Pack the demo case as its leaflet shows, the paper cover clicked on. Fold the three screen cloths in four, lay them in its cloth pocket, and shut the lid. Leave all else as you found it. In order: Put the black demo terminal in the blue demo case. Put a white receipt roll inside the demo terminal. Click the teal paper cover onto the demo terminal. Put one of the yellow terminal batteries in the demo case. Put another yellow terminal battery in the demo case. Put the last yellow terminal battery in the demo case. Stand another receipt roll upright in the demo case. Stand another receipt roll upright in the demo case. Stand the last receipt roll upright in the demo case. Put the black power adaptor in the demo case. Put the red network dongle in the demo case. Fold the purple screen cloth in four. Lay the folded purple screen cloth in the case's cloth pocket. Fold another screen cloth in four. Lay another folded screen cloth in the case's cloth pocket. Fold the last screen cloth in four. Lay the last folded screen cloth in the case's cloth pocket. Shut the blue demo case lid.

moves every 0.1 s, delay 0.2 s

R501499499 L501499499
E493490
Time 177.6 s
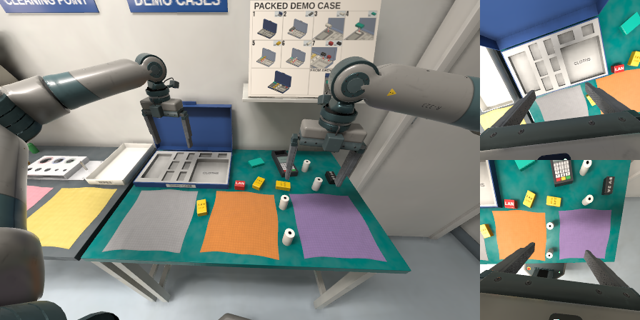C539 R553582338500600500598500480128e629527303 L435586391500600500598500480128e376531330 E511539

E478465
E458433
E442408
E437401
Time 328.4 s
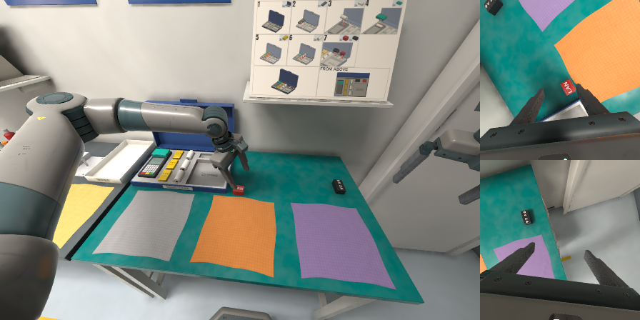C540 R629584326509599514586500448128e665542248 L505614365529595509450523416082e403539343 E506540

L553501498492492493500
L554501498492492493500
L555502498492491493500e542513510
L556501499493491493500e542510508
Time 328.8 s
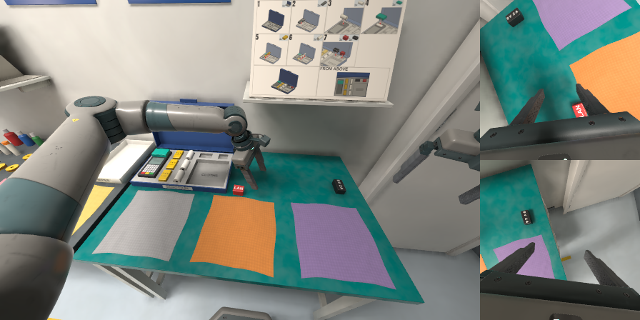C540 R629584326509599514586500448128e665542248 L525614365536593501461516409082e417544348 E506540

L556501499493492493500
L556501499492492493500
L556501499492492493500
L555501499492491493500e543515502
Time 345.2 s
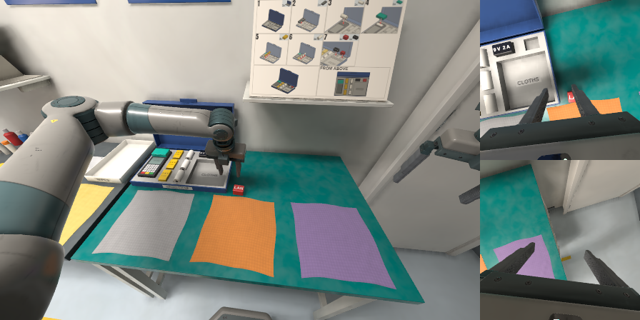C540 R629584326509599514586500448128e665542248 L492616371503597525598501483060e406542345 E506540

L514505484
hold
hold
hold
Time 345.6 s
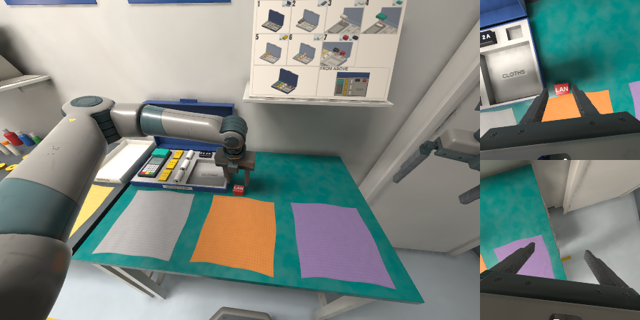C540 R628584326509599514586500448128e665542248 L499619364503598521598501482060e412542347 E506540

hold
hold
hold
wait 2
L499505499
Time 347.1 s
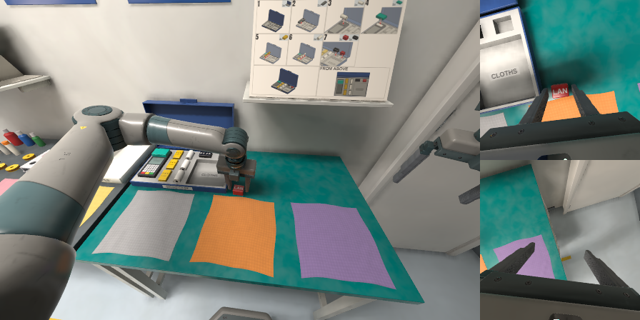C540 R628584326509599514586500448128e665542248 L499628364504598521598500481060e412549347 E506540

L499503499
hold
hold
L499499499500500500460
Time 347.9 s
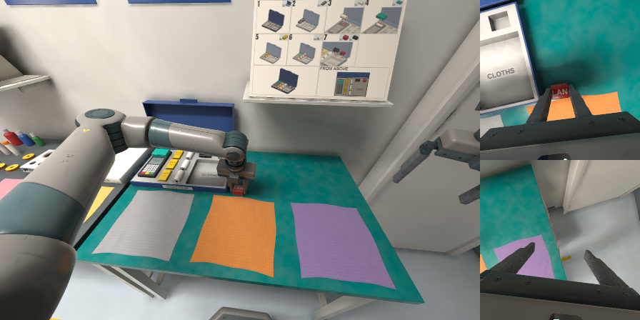C540 R628584326509599514586500448128e665542248 L499630364503598520598501481043e412550347 E506540

L499499499500500500490
hold
hold
hold
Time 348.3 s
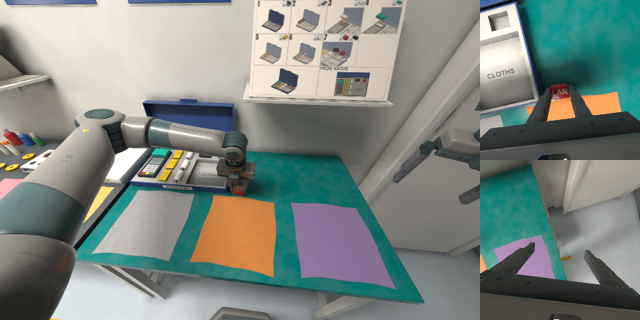C540 R628584326509599514586500448128e665542248 L499630364504598520598500481043e412550347 E506540

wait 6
L499490499
L499480499
L499473499
L499473499e499481499
L497475501
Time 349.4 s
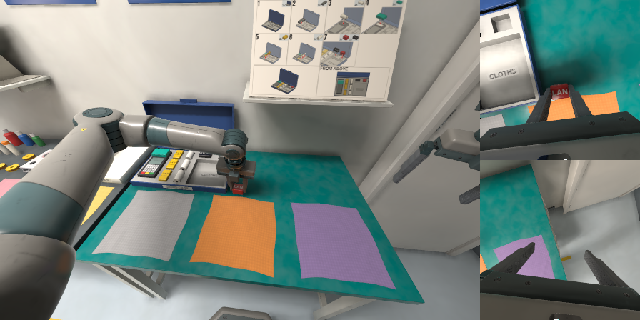C540 R628584326509599514586500448128e665542248 L499626364504598520598500481043e412547347 E506540

L494477505
L487483511500499500500
L480489518500498500500
L474494523500497500500
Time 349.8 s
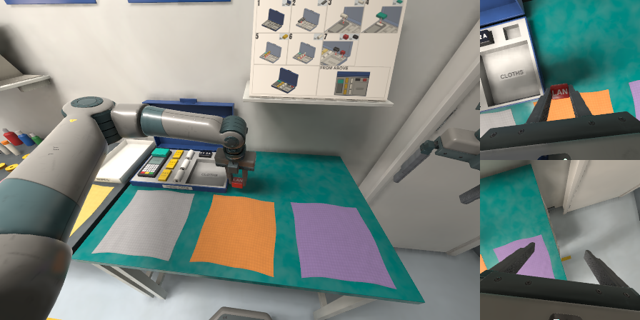C540 R628584326509599514586500448128e665542248 L497617365504598520598500481043e410541346 E506540

L471496527500496500500
L470498528500496500500
L471498529501496500500
L474498529501497500500
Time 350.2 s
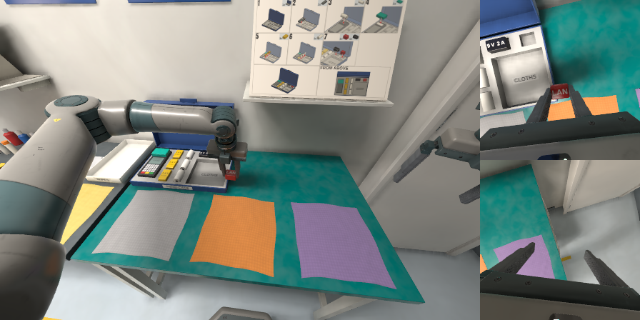C540 R628584326509599514586500448128e665542248 L489615374503598520599500485043e402541343 E506540

L478498530501497500500e493498497
L483499531e500498500
L488499532e504501502
L493499533
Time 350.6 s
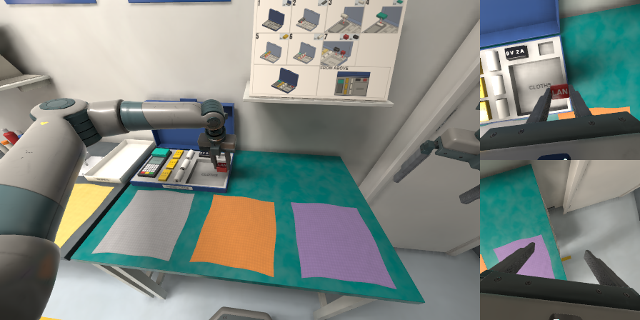C540 R629584326509599514586500448128e665542248 L480615385502598520599500489043e399541342 E506540

L497499534
L500499534
L501499534
L501499533
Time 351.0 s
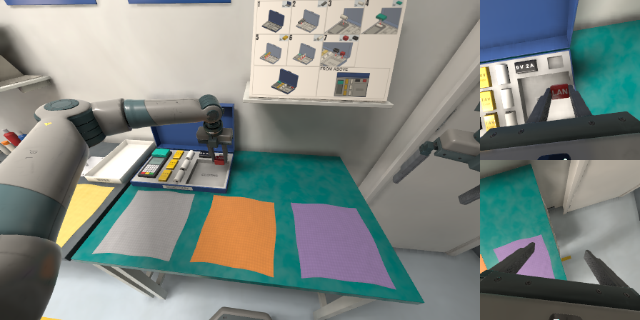C540 R629584326509599514586500448128e665542247 L478616398502598520599500489043e402543344 E506540

L502501530
L501505524
L501509517
L500511512e510505503
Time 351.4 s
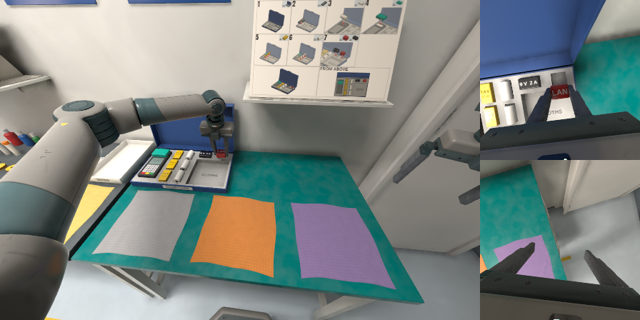C540 R629584326509599514586500448128e665542247 L479616409502598520599500489043e409545346 E506540

L500512508
L500507505
hold
L499500500
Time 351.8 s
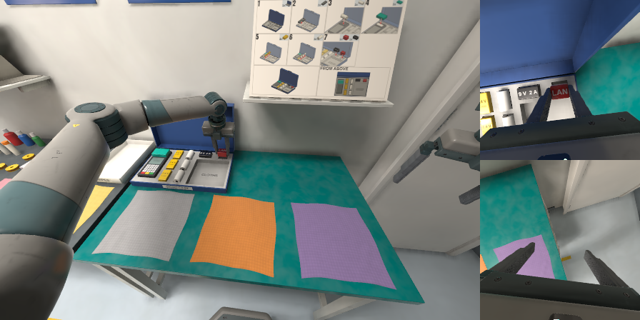C540 R629584326509599514586500448128e665542247 L479620414502598521599500489043e411547347 E506540

hold
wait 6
L499501499
L499503500
L499504500
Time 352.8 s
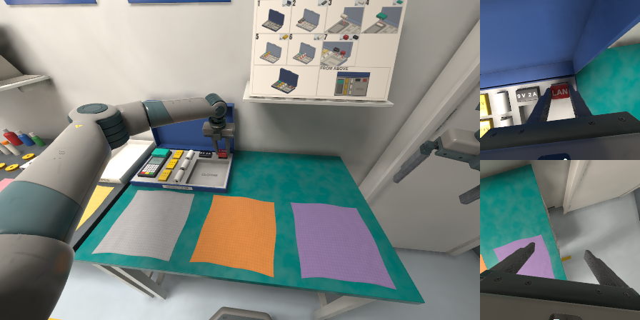C540 R629584326509599514586500448128e665542247 L479621414502598521599500489043e411547347 E506540

L499504499
L499503499
L499503499
L499503499
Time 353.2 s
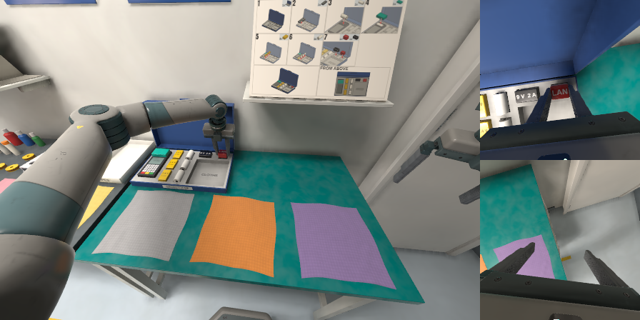C540 R629584326509599514586500448128e665542247 L479622415502598521599500489043e411548347 E506540

L499504499
L499504499
L499503499
L499502499
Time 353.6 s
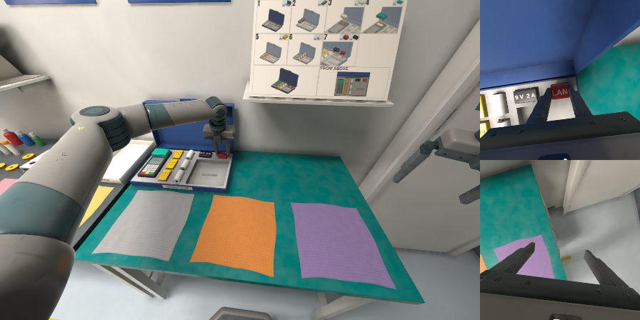C540 R629584326509599514586500448128e665542247 L479624415502598521599500489043e411549347 E506540

L499500499
hold
hold
L499499499500500500510
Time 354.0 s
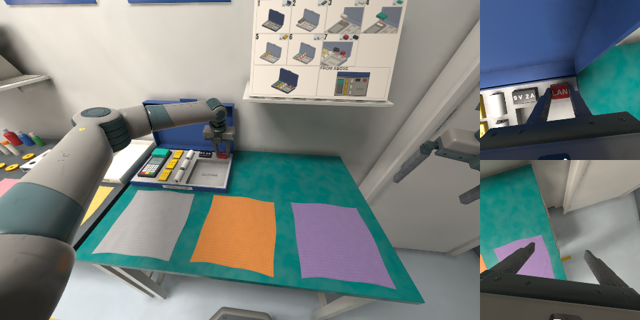C540 R629584326509599514586500448128e665542247 L479625415502598521599500489043e411549347 E506540

L499499499500500500509
hold
hold
hold
hold
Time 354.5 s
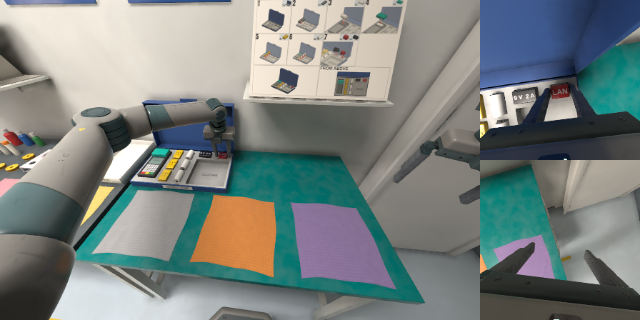C540 R629584326509599514586500448128e665542247 L479625415502598521599500489052e412549347 E506540

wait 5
L499492498
L499486497
L499481496
L498481495
L499482493
L499483489500500500490
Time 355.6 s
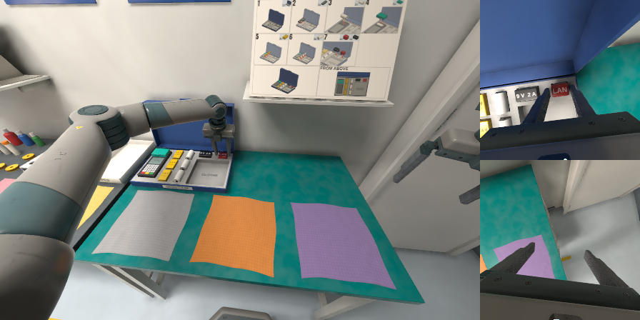C540 R629584326509599514586500448128e665542247 L479620414502598521599500489052e411547346 E506540

L500487477498500500500
L500491465497500500500e489491496
L500495455496500500500
L500497451495500501500
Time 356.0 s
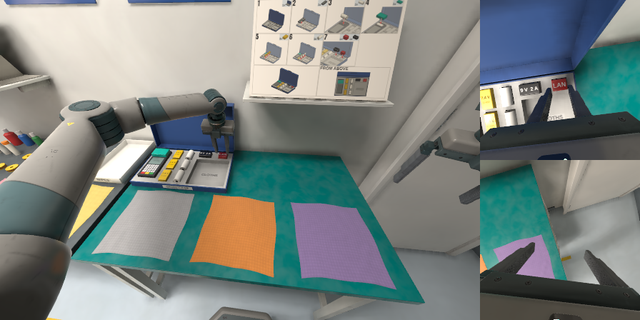C540 R629584326509599514586500448128e665542247 L479615408502598520599500489042e407544345 E506540

L501498449495500501500
L501498449495500500500
L501497448494500500500e488496495
L500497448494500500500
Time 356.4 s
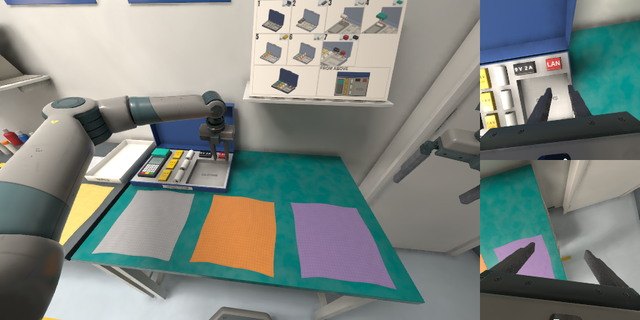C540 R629584326509599514586500448128e665542248 L480614391501599515599500489042e401542343 E506540

L501497448494500501500
L501498451495500501500
L500498466
hold
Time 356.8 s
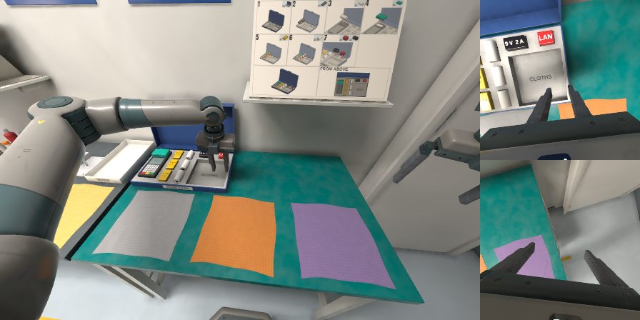C540 R629584326509599514586500448128e665542248 L480614373501600509599500489042e398541342 E506540

L499499495
hold
hold
hold
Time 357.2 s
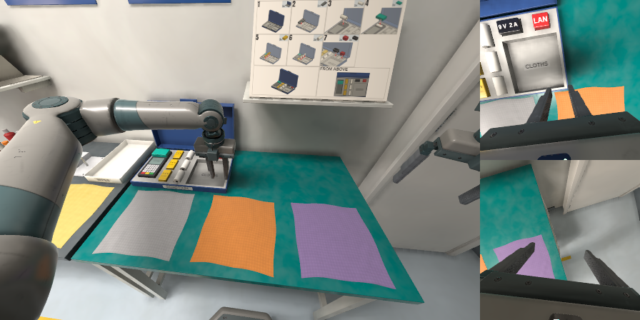C540 R629584326509599514586500448128e665542248 L480613367500600508599500489042e397541341 E506540

B499499500
B493493500
B483482500
L501498496500500500500 B474471500
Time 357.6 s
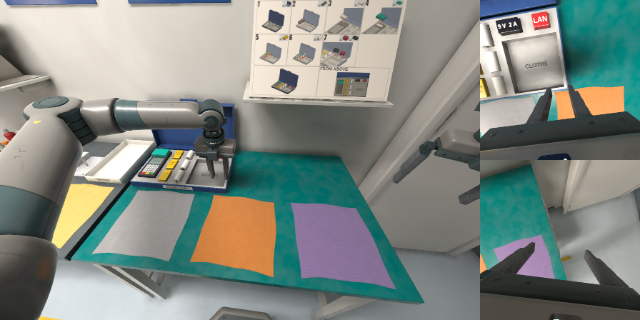C540 R629584326509599514586500448128e666542246 L480613366500600507599500489042e398541340 E506540

L503496495 B469466500
B469467500
B476475500
B488487500
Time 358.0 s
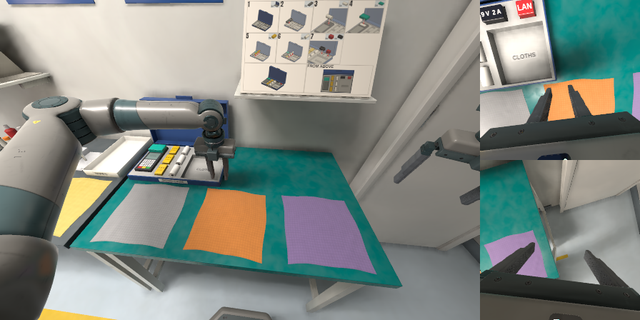C540 R629584326509599515586500448128e667542246 L480613366501600507599500489042e398541340 E506540

hold
hold
hold
hold
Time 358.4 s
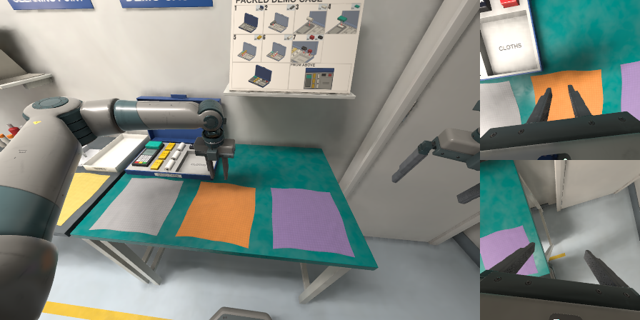C540 R628584327509599514586500448128e665542249 L480614367500600507599500489042e397541342 E506540

hold
hold
hold
hold
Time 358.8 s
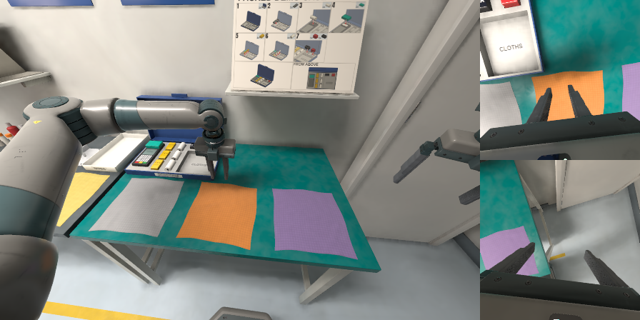C540 R629584326509599514586500448128e665542248 L480613366500600507599500489042e397541342 E506540

hold
hold
R494502502500507501460 L505499494
R488505505500514501460 L510499490
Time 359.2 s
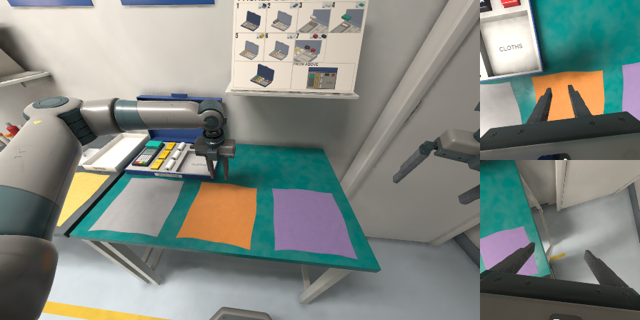C540 R629584326509599514586500448128e665542247 L480613366501600507599500489042e397541341 E506540

R484508508499519501460 L513500486
R483508508499520501460 L513500486499500500500
R483508508500520502460 L513500485
R483508507500520502486 L514499485
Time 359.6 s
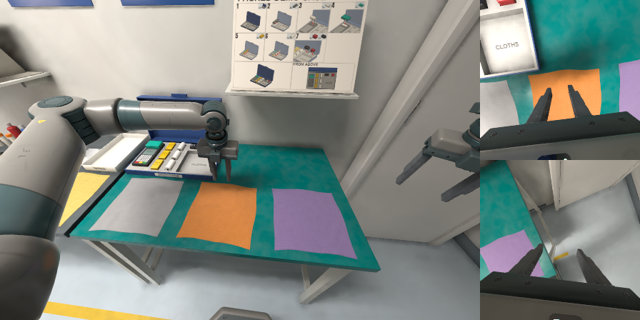C540 R625587329510599512575500434071e664542254 L484613363500600507599500489042e401541343 E506540

R484508507500520502500 L514499485
R483507508500520502500 L514499486
R483508508500520502500 L514500486
R483508508500519502500 L514500486
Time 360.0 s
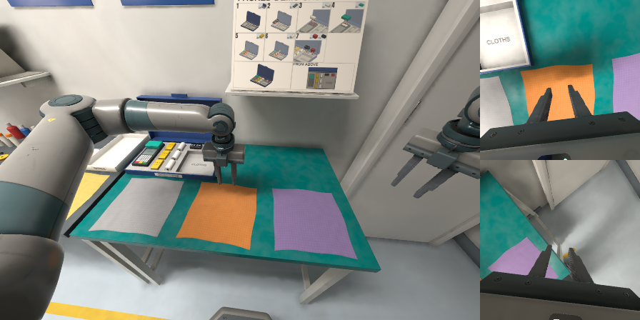C540 R619590332510599509556501417042e662541261 L489613358500600506599500489042e405541344 E506540

R483508508499519502500e493497520 L514499485499500500500
R483508508499520502500 L514499485
R483507508500520501500 L513499485
R483508507500520501500 L514500485
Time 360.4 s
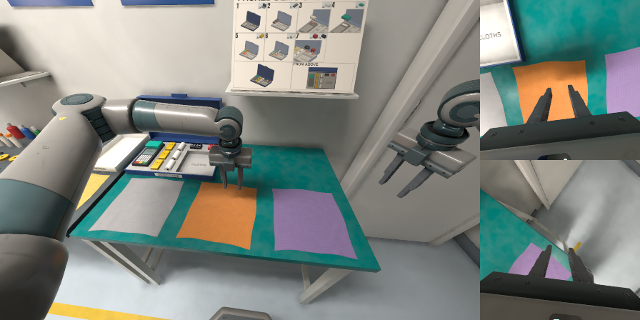C540 R613593335510599505534502406042e660540268 L495613353500600505599501489042e410540346 E506540

R483508508500519502500 L514500485
R484508508500520502500 L514499486499500499500e515497503
R483508508500520502500 L514499486e515497503
R483508508500520502500 L514499486
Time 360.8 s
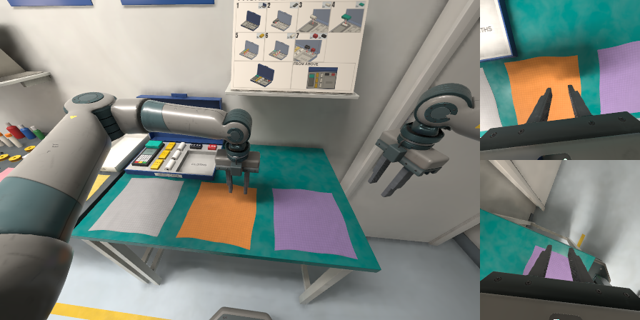C540 R608597338509600502509502400042e657541274 L500614348500600505599501489042e416540347 E506540

R482507508500519502500 L515500485
R483508508500519502500 L515500485
R482508508499520501500 L517500484499500500500
R482509508499520501500 L518501484
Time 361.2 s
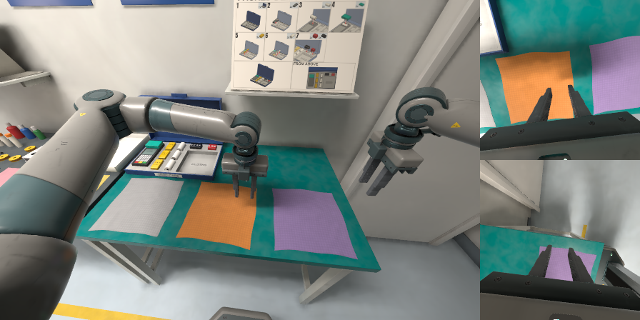C540 R602600341507600500484501401042e654541280 L506614343501600504599500489042e422539349 E506540

R482508509500520501500e490499517 L519502484
R482508509501520501500 L520502484
R482508509502520501500 L521501483
R482508509502520501500 L523501483
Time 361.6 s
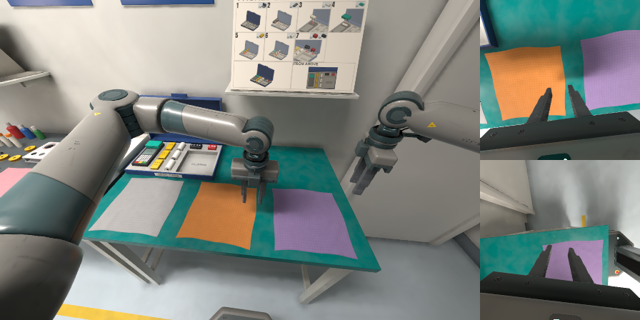C540 R596603345505600497459500409042e651541286 L512614337500600504599500489042e430539350 E506540

R482509509501520501500 L524502483499500500500
R482509509501521500500 L525503483
R482509509501521500500 L525504483
R482509509501520500500 L525504482
